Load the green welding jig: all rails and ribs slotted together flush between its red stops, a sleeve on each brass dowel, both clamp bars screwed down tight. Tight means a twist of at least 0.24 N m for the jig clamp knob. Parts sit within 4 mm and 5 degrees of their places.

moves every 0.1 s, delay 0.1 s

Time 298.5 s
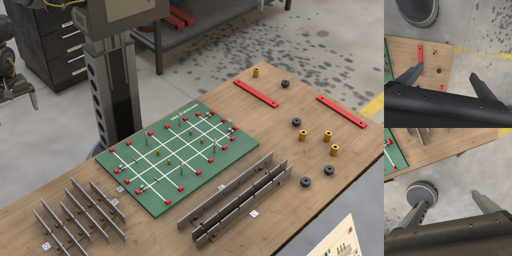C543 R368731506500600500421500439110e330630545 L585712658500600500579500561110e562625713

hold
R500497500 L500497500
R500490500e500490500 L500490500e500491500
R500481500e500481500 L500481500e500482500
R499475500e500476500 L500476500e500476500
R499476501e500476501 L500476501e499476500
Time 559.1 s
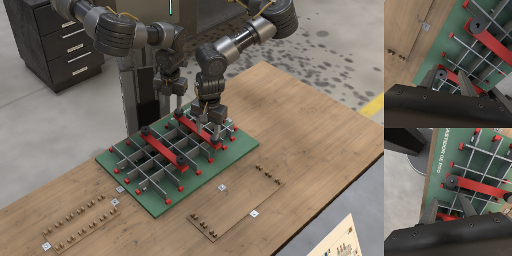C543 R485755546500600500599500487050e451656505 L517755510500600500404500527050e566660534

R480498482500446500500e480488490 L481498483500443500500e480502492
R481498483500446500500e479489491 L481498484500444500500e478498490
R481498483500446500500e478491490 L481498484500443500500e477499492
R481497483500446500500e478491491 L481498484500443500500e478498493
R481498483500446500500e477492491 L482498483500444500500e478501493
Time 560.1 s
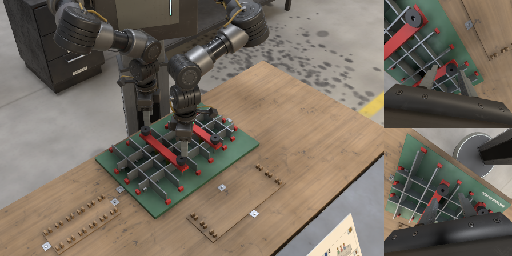C543 R467755529500600500491500600050e430649497 L499755494500600500506500400050e544661527

R493509494500479500500 L493510494500476500500
R497510497500490500500 L496511497500488500500
R499507499500496500500 L500507499
L501503500
hold
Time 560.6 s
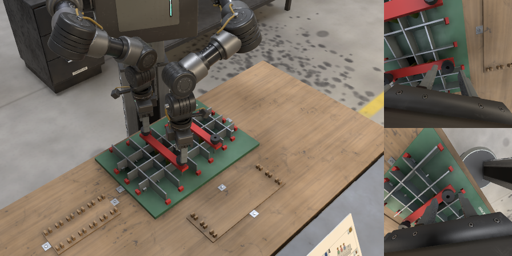C543 R465759527500600500471500596050e427652495 L497759492500600500528500404050e541665526

hold
hold
hold
R501501500500492500500 L500502500500490500500
R501503500500481500500 L499504501500479500500
R501506501500467500500 L499507501500464500500e500507499
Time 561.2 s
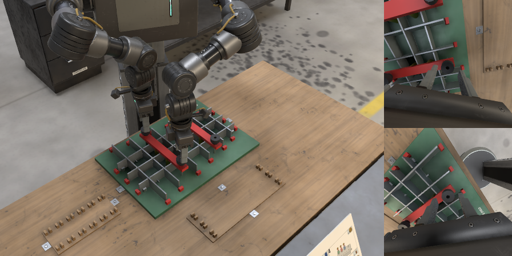C543 R465759527500600500464500593050e428653495 L497759492500600500537500407050e541667526

R501508501500455500500 L499510501500452500500e499508500
R500510500500448500500 L500513501500447500500e499510499
R500511500500447500500 L499514501500448500500e498512499
R500511500500449500500 L500512500500455500500e499511500
R500511500500451500500 L500510500500463500500e501514501
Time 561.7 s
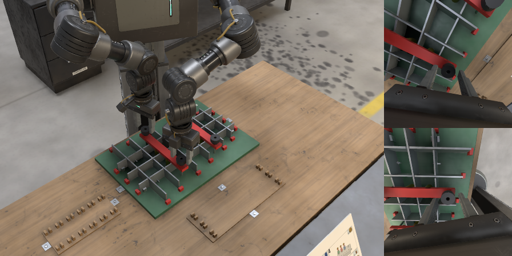C543 R465764527500600500408500539050e430656496 L497765492500600500593500462050e540672526

R500509500500459500500 L500506500500475500500e501510501
R500508501500467500500 L500505500500485500500
R500504500500477500500 L500502500500493500500
R500503500500486500460 L500501500500498500460
R500501500500494500460 L500499500499500500460
